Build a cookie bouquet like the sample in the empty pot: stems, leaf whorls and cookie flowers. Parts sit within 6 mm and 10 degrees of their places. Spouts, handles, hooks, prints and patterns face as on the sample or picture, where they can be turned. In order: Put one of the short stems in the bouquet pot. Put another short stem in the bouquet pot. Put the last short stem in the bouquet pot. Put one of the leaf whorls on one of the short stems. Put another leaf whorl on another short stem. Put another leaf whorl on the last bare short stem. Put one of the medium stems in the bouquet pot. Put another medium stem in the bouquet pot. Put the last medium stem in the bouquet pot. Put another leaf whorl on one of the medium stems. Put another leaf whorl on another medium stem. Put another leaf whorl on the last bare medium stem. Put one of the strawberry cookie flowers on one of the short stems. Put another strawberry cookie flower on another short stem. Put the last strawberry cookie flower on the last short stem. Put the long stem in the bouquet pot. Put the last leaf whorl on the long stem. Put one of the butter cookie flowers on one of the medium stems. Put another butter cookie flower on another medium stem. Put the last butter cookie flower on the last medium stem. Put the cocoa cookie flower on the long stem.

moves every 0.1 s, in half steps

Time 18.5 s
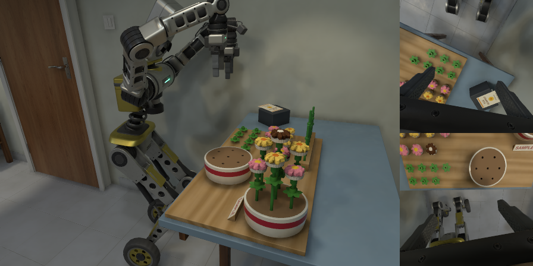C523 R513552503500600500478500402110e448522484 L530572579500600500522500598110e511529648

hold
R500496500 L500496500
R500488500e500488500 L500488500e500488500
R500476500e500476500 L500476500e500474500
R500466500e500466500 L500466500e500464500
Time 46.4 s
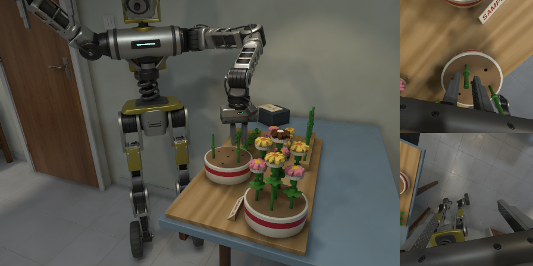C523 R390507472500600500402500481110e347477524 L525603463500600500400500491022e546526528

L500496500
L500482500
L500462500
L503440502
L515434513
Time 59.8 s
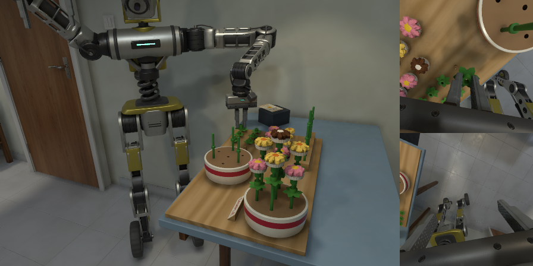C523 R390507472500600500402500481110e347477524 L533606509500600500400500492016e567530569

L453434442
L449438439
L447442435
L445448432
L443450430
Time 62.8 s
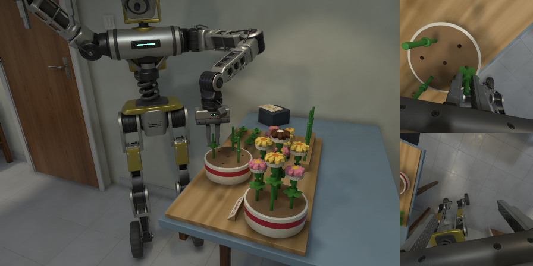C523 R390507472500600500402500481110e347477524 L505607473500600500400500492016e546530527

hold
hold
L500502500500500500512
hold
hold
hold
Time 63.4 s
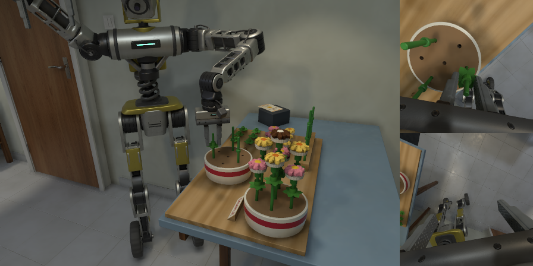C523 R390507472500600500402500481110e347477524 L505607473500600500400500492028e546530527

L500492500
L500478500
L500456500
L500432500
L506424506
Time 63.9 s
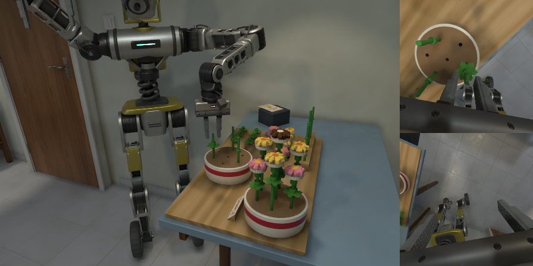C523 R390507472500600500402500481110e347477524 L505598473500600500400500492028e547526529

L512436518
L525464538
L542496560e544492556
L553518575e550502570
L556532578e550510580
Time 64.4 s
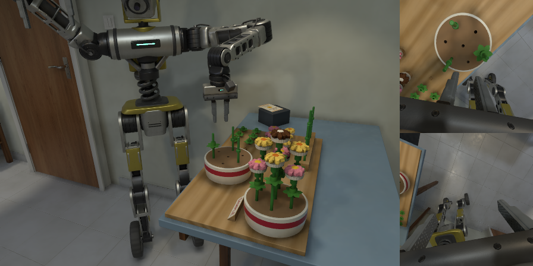C523 R390507472500600500402500481110e347477524 L514591485500600500400500492028e557522541

L554538577
L552542576
L552546576
L552548576
L552550573
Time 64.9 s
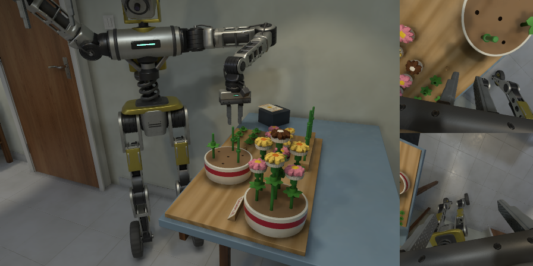C523 R390507472500600500402500481110e347477524 L528603507500600500400500492028e567528565

L550552572
L548554571
L550556570
L546558565
L542560560
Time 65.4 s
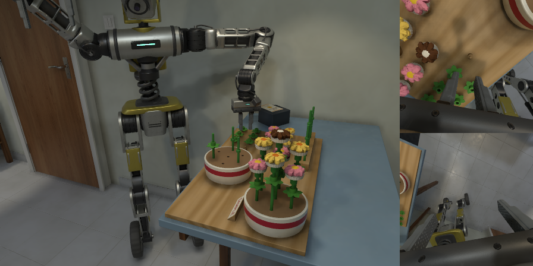C523 R390507472500600500402500481110e347477524 L542618526500600500400500492028e568533586

L532552546
L519538525
L508524510
hold
hold
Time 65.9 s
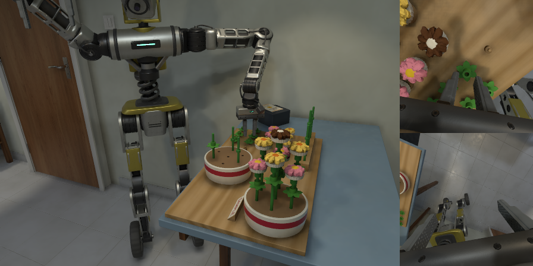C523 R390507472500600500402500481110e347477524 L547628533500600500400500492028e568534590

hold
L500512500
L499526497
L501530498
L500526500
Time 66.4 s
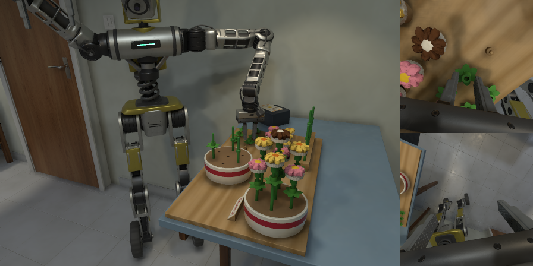C523 R390507472500600500402500481110e347477524 L547632533500600500400500492028e568534587

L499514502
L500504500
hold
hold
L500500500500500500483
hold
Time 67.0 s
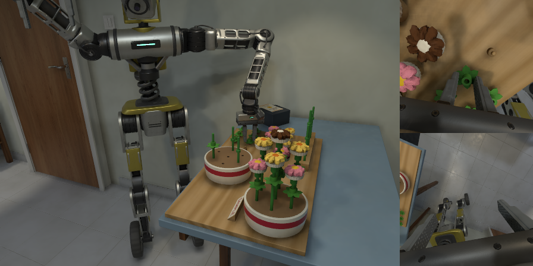C523 R390507472500600500402500481110e347477524 L547634533500600500400500492023e568535585

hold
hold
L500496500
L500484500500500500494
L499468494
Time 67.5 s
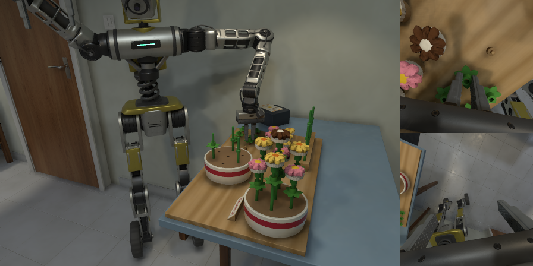C523 R390507472500600500402500481110e347477524 L547631533500600500400500492015e568534587

L492448473
L483432450500500500504
L478428432
L475430423
L473432419
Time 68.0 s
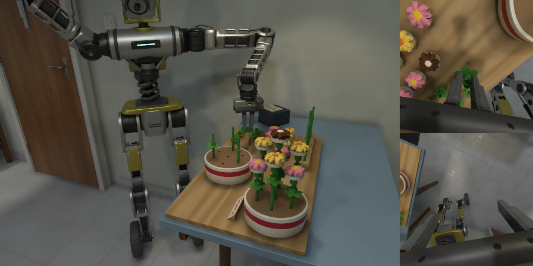C523 R390507472500600500402500481110e347477524 L541613516500600500400500492015e568533580

L474434417
L473438414e490480421
L472440413e484476419
L472440413e479474421
L472442413
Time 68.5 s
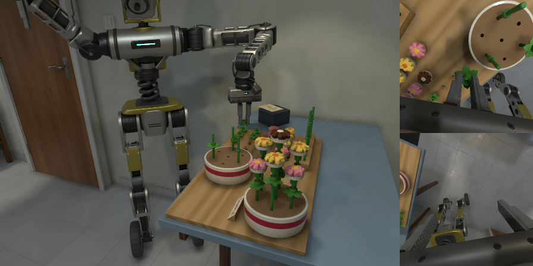C523 R389507472500600500402500481110e347477524 L534595492500600500400500492015e565527558

L473442412
L471444411
L472450413
L474458420
L481474439
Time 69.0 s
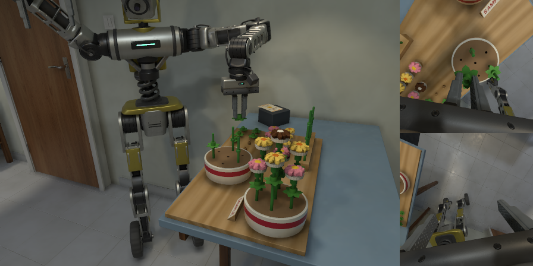C523 R390507472500600500402500481110e347477524 L526582469500600500400500492015e554522537

L488488461
L495498482
hold
hold
hold
hold
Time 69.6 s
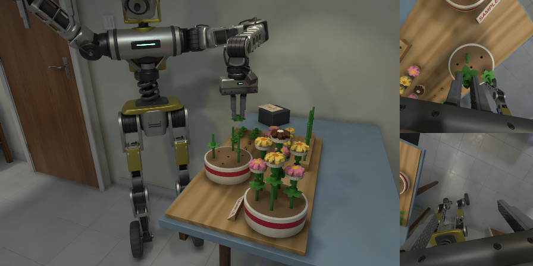C523 R390507472500600500402500481110e347477524 L525581466500600500400500492015e550522533

L501512496
L502524489
L502544487
L499556490
L501550496
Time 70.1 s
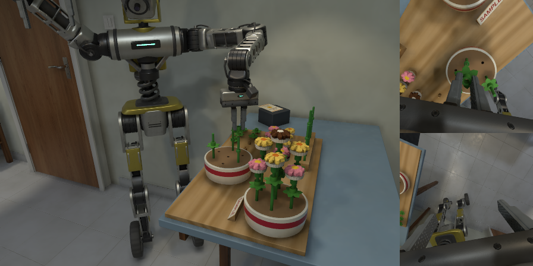C523 R390507472500600500402500481110e347477524 L525591463500600500400500492015e549526531

L501534498
L500522500
L500518500
L500522500
L500528500
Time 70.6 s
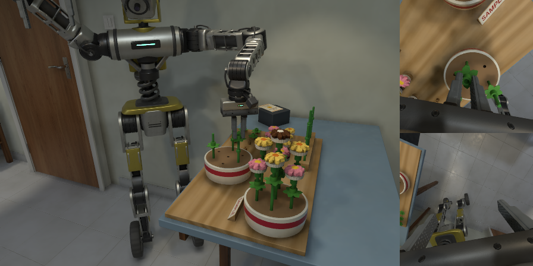C523 R390507472500600500402500481110e347477524 L525598463500600500400500492015e548529530

L500536500
L500540500
L500536500
L500528500
L500514500
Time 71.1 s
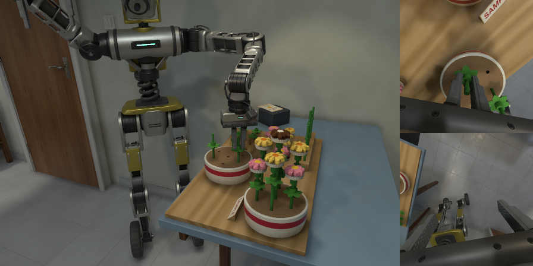C523 R390507472500600500402500481110e347477524 L525607463500600500400500492015e547533529

hold
hold
L500502500500500500513
hold
hold
hold
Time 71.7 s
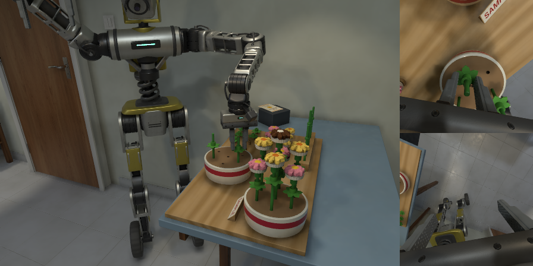C523 R390507472500600500402500481110e347477524 L525607463500600500400500492028e547534529

L500492500
L500478500
L500452500e507474504
L500426500e506462506
L501420510e512458515
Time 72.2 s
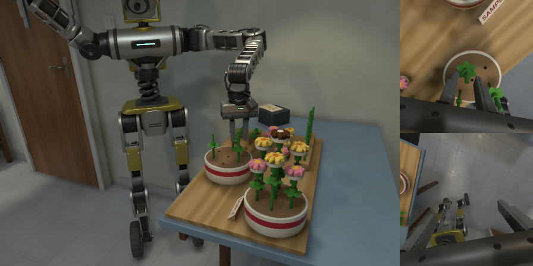C523 R390507472500600500402500481110e347477524 L525597463500600500400500492028e548528530

L503436531
L506462559
L508490585
L510510600
L510522603
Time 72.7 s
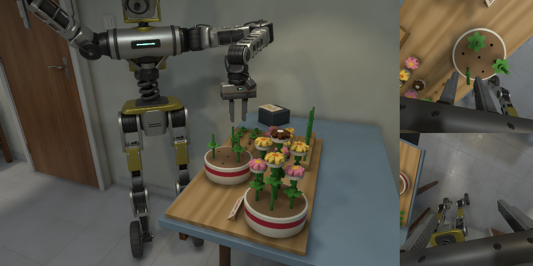C523 R390507472500600500402500481110e347477524 L527589481501600500400501492028e559524545

L508530602
L508536602
L508540599
L509544598
L508548595
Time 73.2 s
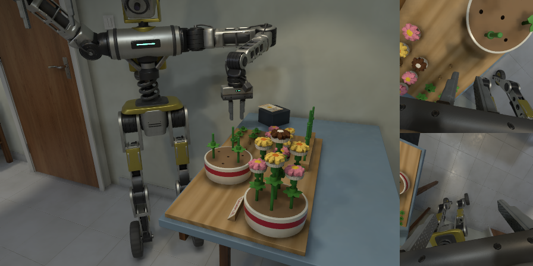C523 R390507472500600500402500481110e347477524 L529599509501600499400501492028e567529569

L508552592
L507558589
L507564587
L506568577
L505574564
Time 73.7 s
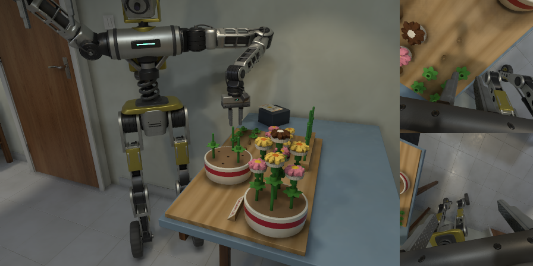C523 R390507472500600500402500481110e347477524 L531616533500600500400500492028e568533589

L504568544
L504548522
L502528508
hold
L500502500
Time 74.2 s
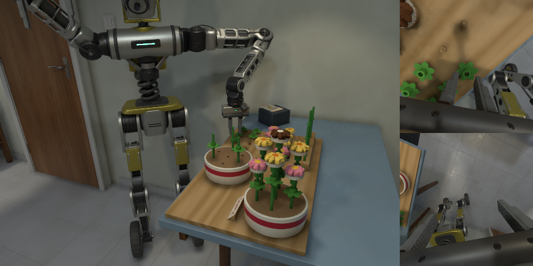C523 R390507472500600500402500481110e347477524 L532628540500600500400500492028e568534589

hold
hold
L499512497
L499524497
L500528500
L500526500
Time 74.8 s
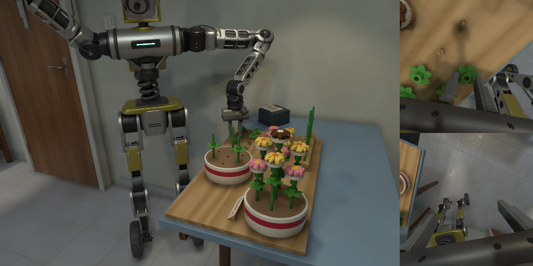C523 R390507472500600500402500481110e347477524 L532632539500600500400500492028e568535586

L500516500
hold
hold
hold
L500500500500500500482
hold
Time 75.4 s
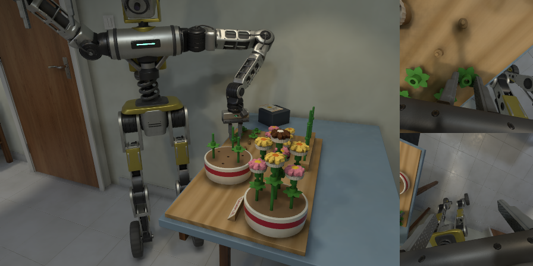C523 R390507472500600500402500481110e347477524 L532634539500600500400500492027e568536585

hold
hold
L500492500
L498478499500500500495
L497458486500500500504
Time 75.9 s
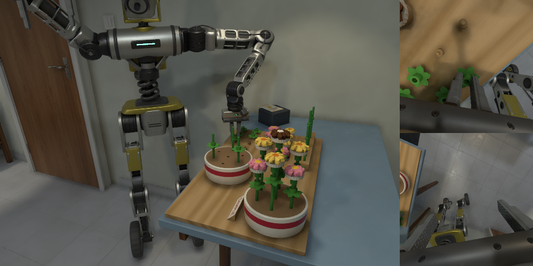C523 R390507472500600500402500481110e347477524 L532632539500600500400500492015e568535586

L494440462
L490428443
L487424433
L488424429
L487426426
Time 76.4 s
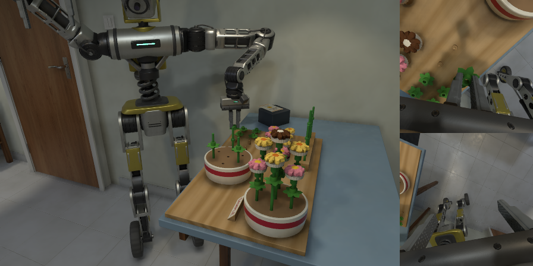C523 R390507472500600500402500481110e347477524 L529612524500600500400500492015e568533580

L486426423e499482437
L486428423e496478435
L488428422e489476434
L488430422e484472431
L486434423e481472434
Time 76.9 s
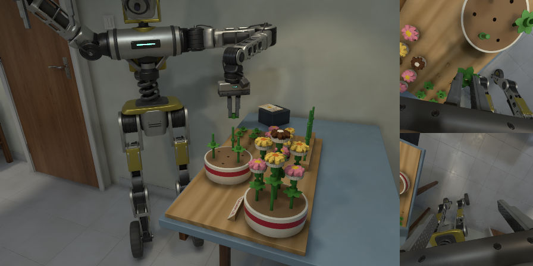C523 R390507472500600500402500481110e347477524 L526592503500600500400500492015e566527562

L487438426e478476437
L489452437
L492474454
L495490475
L498498492
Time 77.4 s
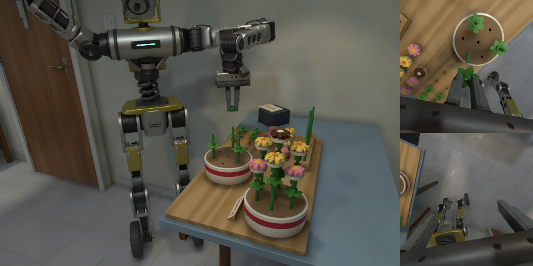C523 R390507472500600500402500481110e347477524 L523581488500600500400500492015e561523549

hold
hold
hold
L501512496
L501526491
L502544489
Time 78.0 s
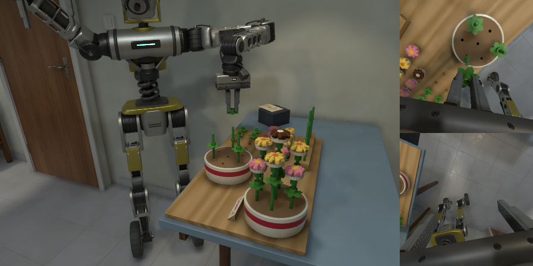C523 R390507472500600500402500481110e347477524 L523584487500600500400500492015e561524548

L502556489
L500550493
L499534497
L500522500
L500518500
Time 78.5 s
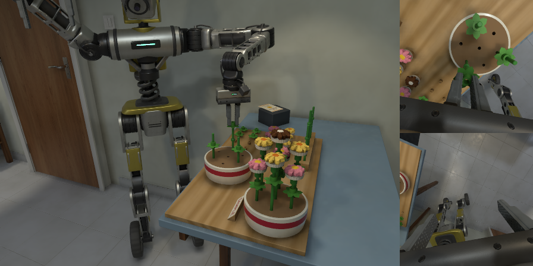C523 R390507472500600500402500481110e347477524 L523595485500600500400500492015e560528546

L500524500
L500530500
L500536500
L500538500
L500534500
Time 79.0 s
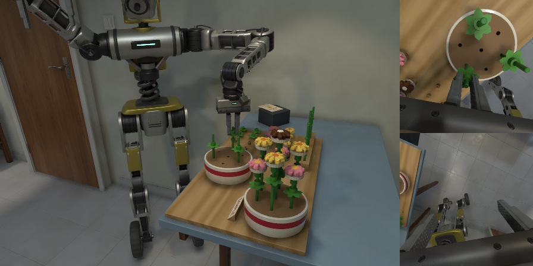C523 R390507472500600500402500481110e347477524 L523604485500600500400500492015e559531545

L500528500
L500516500
L500504500
hold
hold
L500502500500500500510
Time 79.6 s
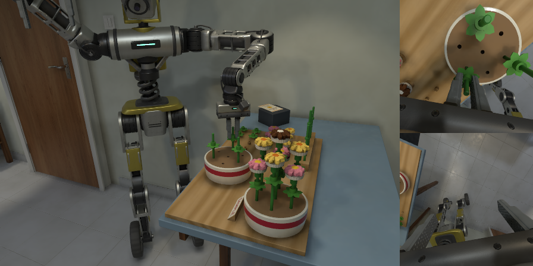C523 R390507472500600500402500481110e347477524 L523607485500600500400500492015e559533545

L500502500500500500509
hold
hold
L499492502
L500478500
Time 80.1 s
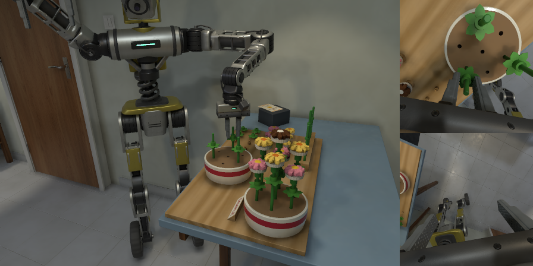C523 R390507472500600500402500481110e347477524 L523606485500600500400500492024e559533545

L500456500
L500432500e503470507
L511426498e505470511
L530442498e508478517
L557464495
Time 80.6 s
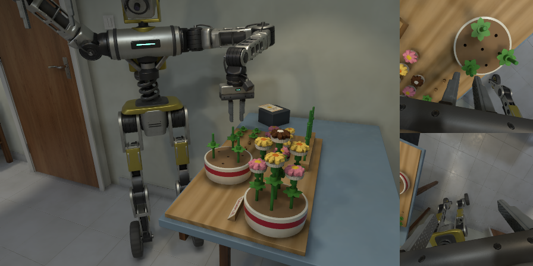C523 R389507472500600500402500481110e347477524 L528590485500600500400500492024e561527548

L583480491
L600490490
L605494491
L603498490
L603500490
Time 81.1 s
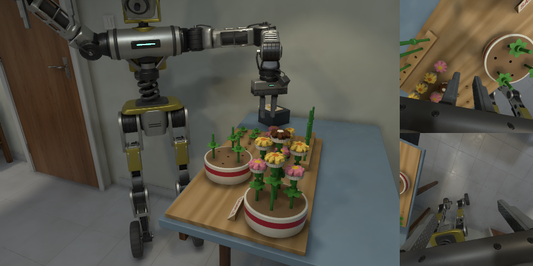C523 R390507472500600500402500481110e347477524 L556588482500600500400500492024e563527554

L603502490
L603504490500500500500
L600506488
L594508489
L576512491
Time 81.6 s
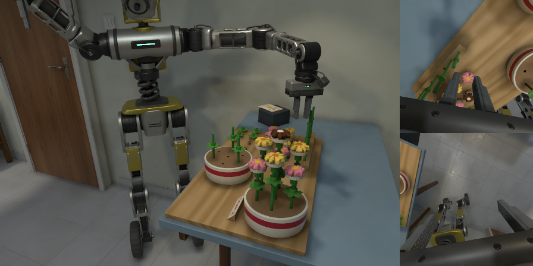C523 R390507472500600500402500481110e347477524 L583589480499600500400499491024e561529549

L549514495
L524512497
L509506497
hold
hold
hold
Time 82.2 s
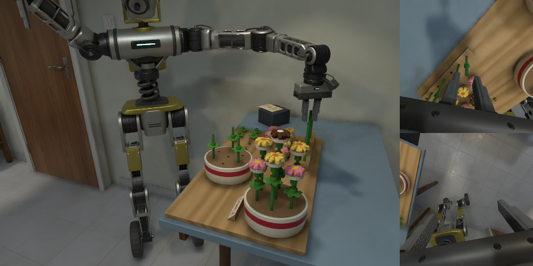C523 R390507472500600500402500481110e347477524 L588592479500600500400500492024e559530545

L498510499500500500497
L498520499
L498534499
L498544499
L500538500e496508495
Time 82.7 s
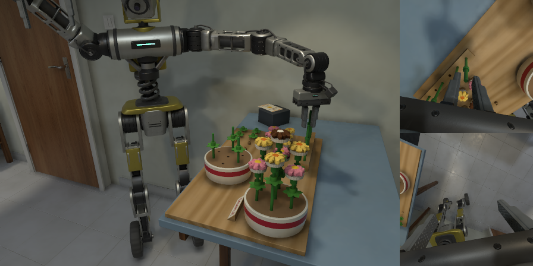C523 R390507472500600500402500481110e347477524 L588599479500600500400500492021e559533544

L501524498
L500510500
L500504500
hold
hold
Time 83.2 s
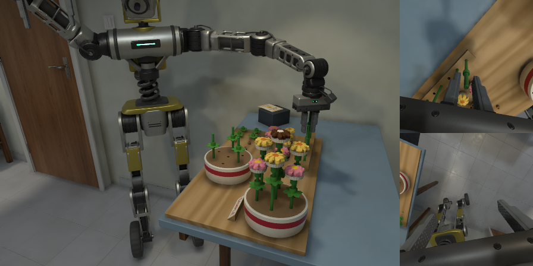C523 R390507472500600500402500481110e347477524 L588602479500600500400500492021e558534543

L499500502500500500485
hold
hold
hold
L500498500500500500497
L500486500500500500504
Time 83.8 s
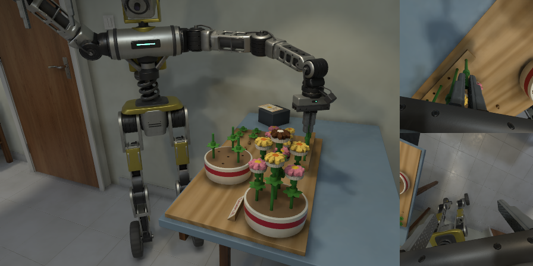C523 R390507472500600500402500481110e347477524 L588602479500600500400500492007e558534544

L500472500
L500458500
L498446499
L483436496
L462430492
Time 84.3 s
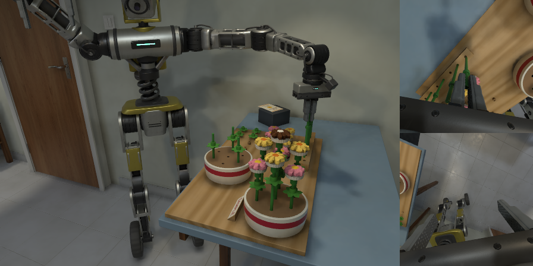C523 R390507472500600500402500481110e347477524 L586589478500600500400500492007e559529545

L443430488
L429432484
L420436482
L417440480
L416442482
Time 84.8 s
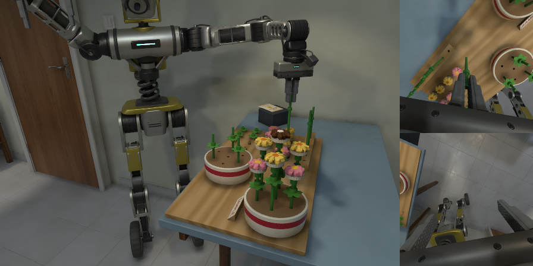C523 R390507472500600500402500481110e347477524 L567571474500600500400500492007e559521546

L414446481
L412450480
L408452479e476470472
L406460478
L406466478
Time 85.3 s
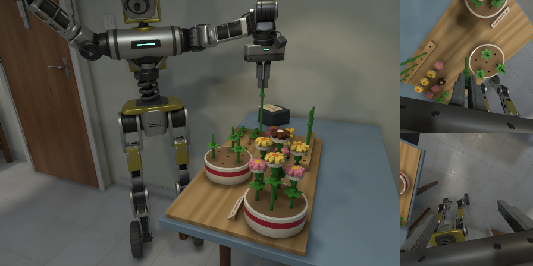C523 R390507472500600500402500481110e347477524 L542557468500600500400500492007e553514539

L402480477
L401498479
L410526480
L423552482
L448574487
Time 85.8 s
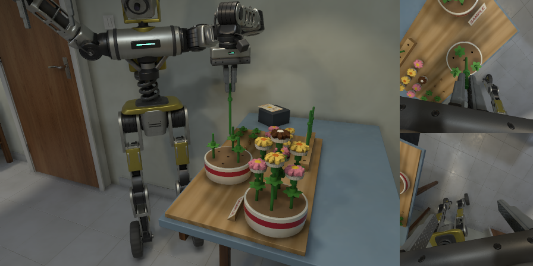C523 R389507472500600500402500481110e347477524 L516560463500600500400500492007e544514529

L471580493
L488564497
L496540499
L499518502
hold
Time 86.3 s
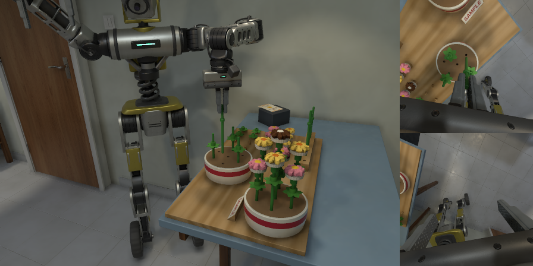C523 R390507472500600500402500481110e347477524 L512575462500600500400500492007e544520527

hold
L501500498
hold
L500502500
L500512500
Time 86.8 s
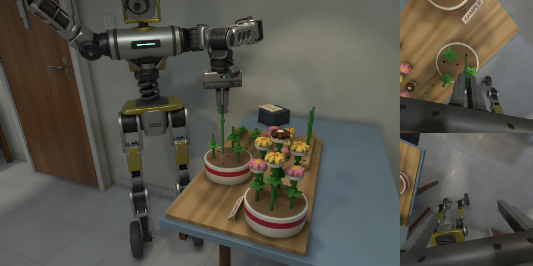C523 R390507472500600500402500481110e347477524 L512575462500600500400500492007e544520527

L501522498
L501534498
L500538500
L500530500
L500520500e498502496
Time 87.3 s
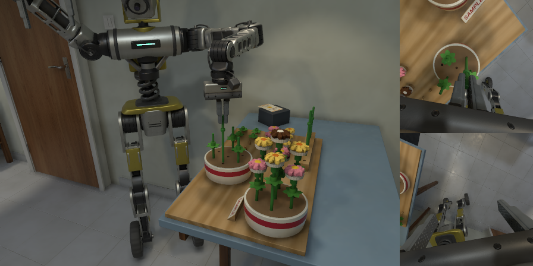C523 R390507472500600500402500481110e347477524 L512584462500600500400500492007e544524526

L500516500
L500518500
L500528500
L500536500
L500534500
